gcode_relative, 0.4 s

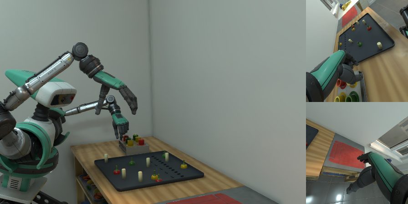R 458 -382 392, 0 0 -100, 100 0 0, 96, tips 15 -12 123, 21 106 124, 4 106 125, -13 107 122, -28 104 102. L 405 458 108, 1 1 -100, -50 86 0, 18, tips 15 -24 125, 15 -70 125, 7 -44 74, -10 -40 66, -21 -39 59. Base. Camera 551 -1578 579, 3 99 -13, 100 -3 -3

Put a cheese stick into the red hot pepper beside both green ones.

T2 G91 G1 X-39.3 Y-80.2 Z-12.4 A0.0 B0.0 C-15.4 S18.5
